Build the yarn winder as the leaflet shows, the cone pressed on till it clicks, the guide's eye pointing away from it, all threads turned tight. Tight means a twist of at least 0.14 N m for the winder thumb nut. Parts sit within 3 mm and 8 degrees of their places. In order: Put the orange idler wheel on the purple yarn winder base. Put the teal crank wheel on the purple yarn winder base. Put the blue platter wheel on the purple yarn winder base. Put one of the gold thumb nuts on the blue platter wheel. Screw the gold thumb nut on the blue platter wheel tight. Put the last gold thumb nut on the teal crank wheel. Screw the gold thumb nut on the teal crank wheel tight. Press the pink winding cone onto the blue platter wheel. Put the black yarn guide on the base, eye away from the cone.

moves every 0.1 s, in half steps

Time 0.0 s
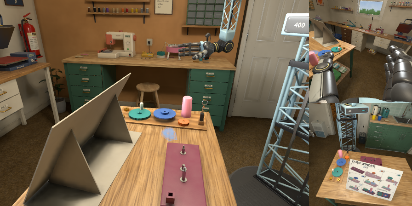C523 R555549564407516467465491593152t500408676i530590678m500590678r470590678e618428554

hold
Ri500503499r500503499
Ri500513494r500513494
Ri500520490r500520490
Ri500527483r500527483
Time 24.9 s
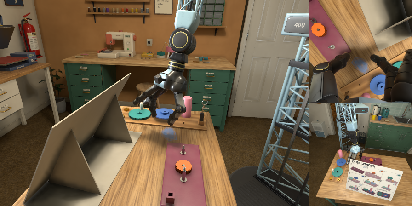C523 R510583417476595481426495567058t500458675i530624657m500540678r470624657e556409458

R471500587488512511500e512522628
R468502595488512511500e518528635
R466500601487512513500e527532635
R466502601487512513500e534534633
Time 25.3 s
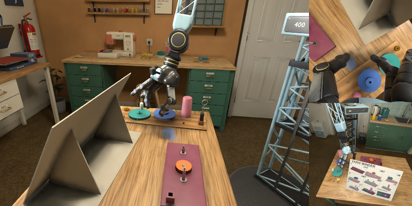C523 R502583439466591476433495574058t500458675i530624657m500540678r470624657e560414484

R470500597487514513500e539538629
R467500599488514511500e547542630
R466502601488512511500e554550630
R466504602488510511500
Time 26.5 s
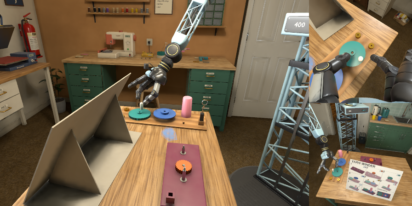C523 R487592482444576468451500587058t500458675i530624657m500540678r470624657e586448539

hold
hold
hold
R501512503t500503500m500497500
R501524504501502498500t500506500m500493500
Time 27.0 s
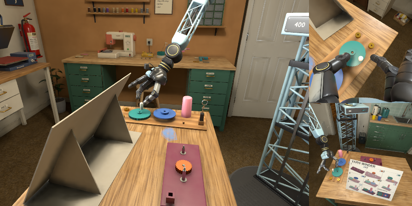C523 R487593483444576469451500587058t500458675i530624657m500539678r470624657e586448540

R501532503t500510500m500490500
R502530501t500511500m500489500
R502524501t500503500m500495499
R501518503m500499500
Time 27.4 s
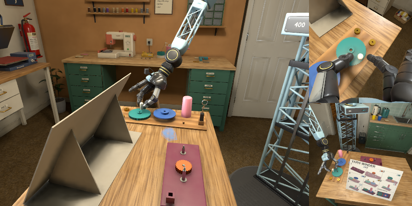C523 R488599483444577469452500588037t500468675i530624657m500528678r470624657e585453540

Rt500501500m500498500
R500504500t500501500
Rt500506499i500498502m500492498r500498502
Rt500502500i500500499m500499500r500500499
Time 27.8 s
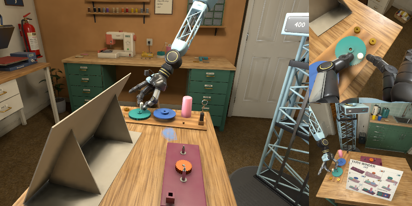C523 R488600483444577469452500588034t500469675i530624658m500526677r470624658e585455540

Rt500504501m500499501
Rt500503501m500498501
Rt500504500m500496500
Rt500505500m500495500
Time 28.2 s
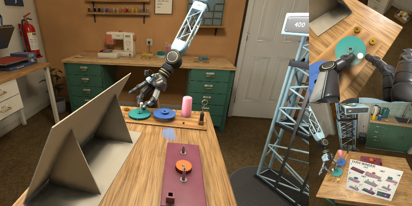C523 R488600483444577469452500588027t500473676i530619662m500523678r470620661e585455540

Rt500505500m500495500
Rt500505500m500496500
Rt500505500m500495500
Rt500505500m500495500
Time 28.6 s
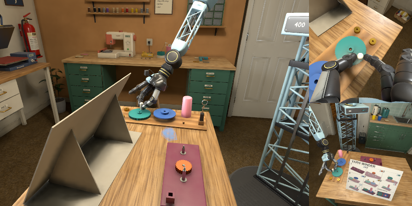C523 R488600483444577469452500588015t500479676i530619662m500517678r470619662e585455540

Rt500505500m500500501
Rt500508497i500504497m500487495r500504497
Rt500517492i500501500m500472486r500501500
Rt500524487i500496503m500461477r500496503
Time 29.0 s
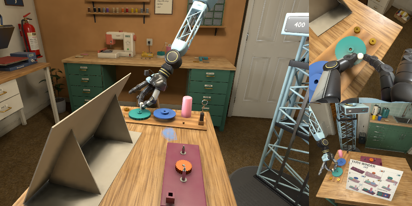C523 R488600483444577469452500588011t500481675i530621661m500516678r470621661e585455540

R500498500t500524488i500491507m500463478r500491507
R500488500t500525488i500492506m500462478r500492506
R500476500i500495503m500462479r500495503
R500468500i500498501r500498501
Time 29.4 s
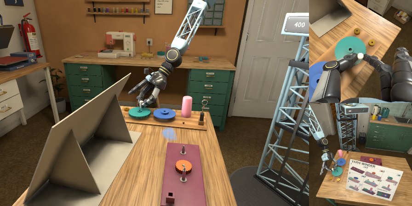C523 R487597483444577469452500588011t500482675i530606671m500516677r470606671e585453539

R503464499
R505450491
R511436478
R523430455500498500500
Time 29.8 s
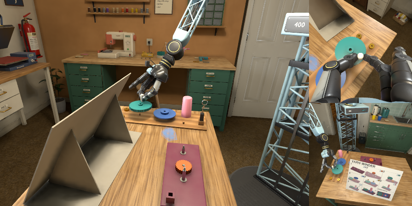C523 R489586480444577469452500588011t500482675i530603673m500516677r470603673e586442538

R537438432
R547460415
R552480406
R553492404498498499500e465468448
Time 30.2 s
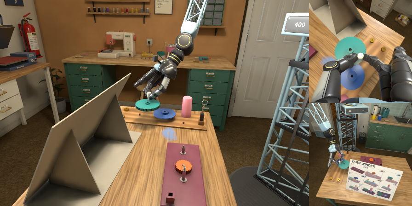C523 R499579462444577469452500587011t500482675i530603673m500516677r470603673e581429529

R553496404e461476445
R556498403500498500500e458486442
R556500403
R554500402
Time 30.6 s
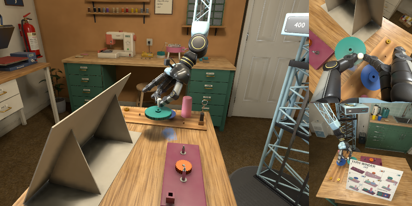C523 R510579442444577468451500587011t500482675i530603673m500516677r470603673e572426517

R553500404
R556500403
R555500404500498500500
R556504403
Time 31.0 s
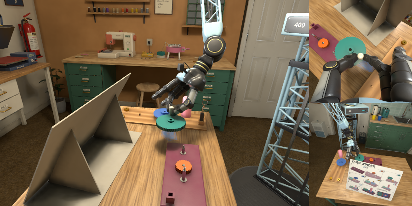C523 R522579422444577468450500587011t500482675i530603673m500516677r470603673e563426503

R552508406
R547520415
R537530432
R523534461
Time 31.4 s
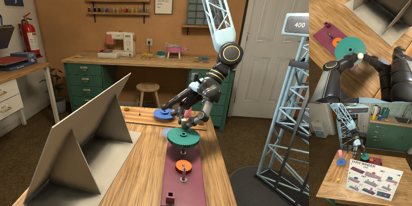C523 R530584406444577468450500587011t500482675i530603673m500516677r470603673e555433489

R509530484
R503518499498498499500
R500506500
hold
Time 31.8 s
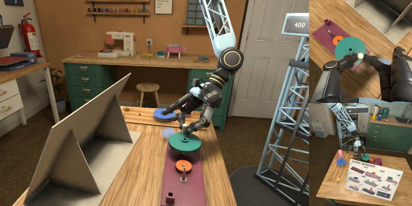C523 R531587405445577467449500586011t500482675i530603673m500516677r470603673e553438489

hold
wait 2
R500502500
R501504498499502502500
R501506498499504504500
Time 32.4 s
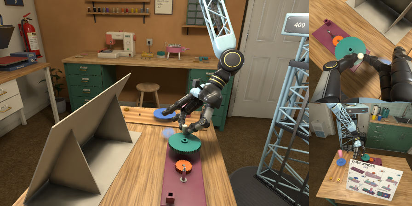C523 R531588405444576467450500587011t500482675i530603673m500516677r470603673e553439489

R501506496499504504500
R501508498497502503500
R501508498
R500510500
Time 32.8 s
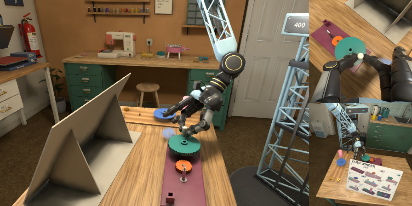C523 R531589404442575467451501587011t500482675i530603673m500516677r470603673e552443489

R500510500
R500510500
R500510500
R500510500
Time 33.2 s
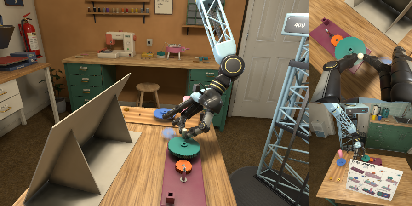C523 R531592404442575467451501587011t500482675i530603673m500516677r470603673e552445489

R500510500
R500510500
R502512501
R501512498
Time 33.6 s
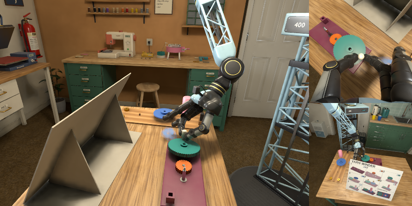C523 R531594405442575467451501587010t500483674i530603673m500517678r470603673e551448490

R499496497t500522490i500505497m500461478r500505497
hold
Rm500460477
hold
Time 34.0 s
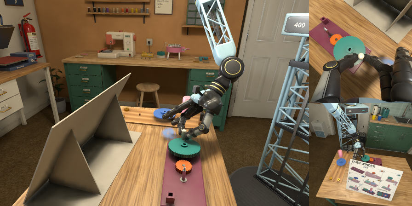C523 R531593404442575467451501587010t500483674i530608671m500517678r470608671e552447490

R501500498
hold
R501494498
R501484498
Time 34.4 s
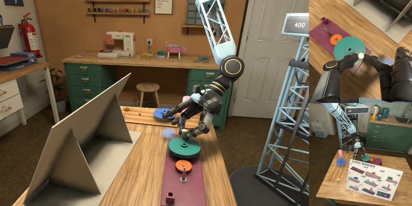C523 R531592404442575467451501587010t500482675i530608670m500516678r470608670e552446490

R501476498
R500476500
R500484500500500500500
hold
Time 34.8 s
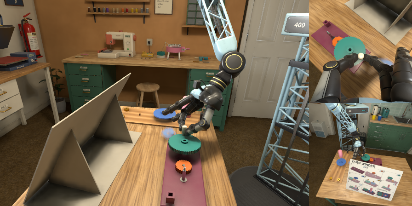C523 R531588404442575467451500587010t500482675i530608670m500516678r470608670e552442489

hold
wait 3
R500500500502502501500
R502502501504502501500
R503504499504504501500
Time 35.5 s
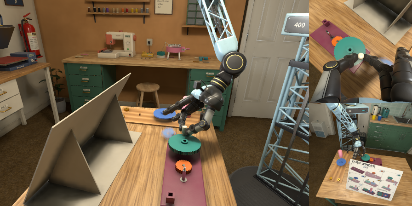C523 R531589404441575469452499588010t500482675i530608670m500516678r470608670e552442488

R501504498506506502500
R501506498
R500508500
R500510500
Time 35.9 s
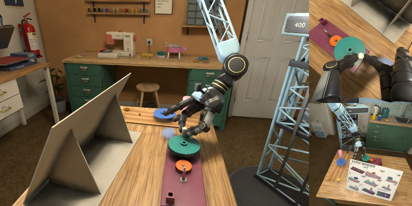C523 R531590404440575472454496589010t500482675i530608670m500516678r470608670e550443484

R500510500
R501510498
R500510500
R500510500
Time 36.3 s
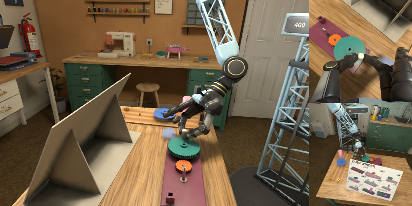C523 R531592404440575472454496589010t500482675i530608670m500516678r470608670e550445484

R500512500m500460476
R500500500
hold
R499498497
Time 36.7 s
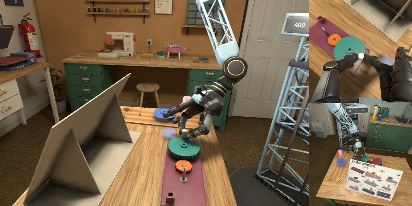C523 R531593404440575472454496589010t500482675i530608670m500516678r470608670e550446484

hold
hold
hold
R500488500
R500476500
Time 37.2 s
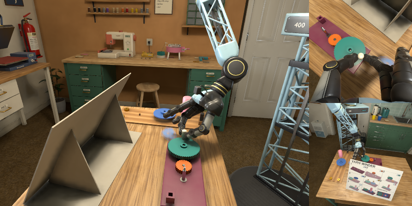C523 R531592404440575472454496589010t500482675i530608670m500516678r470608670e550445484

R500474500
R503480499
hold
R500496500
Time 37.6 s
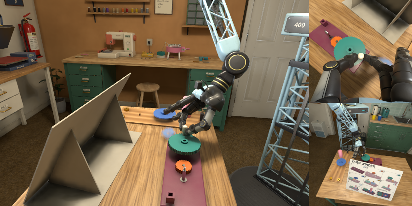C523 R531588404440575472454496589010t500482675i530608670m500516678r470608670e551441484

hold
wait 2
R500502500
R497504501
R497508501
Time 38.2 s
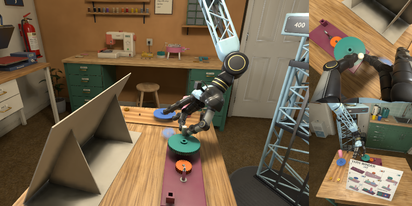C523 R530589404440575472454496589010t500482675i530608670m500516678r470608670e551441484

R500510500
R503512499
R502510501
R500510500
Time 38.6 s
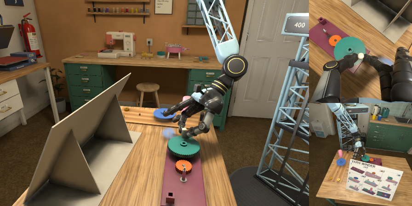C523 R531591404440575472454496589010t500482675i530608670m500516678r470608670e550444484

R500510500
R500512500
R500510500
R500498500t500521490m500459475
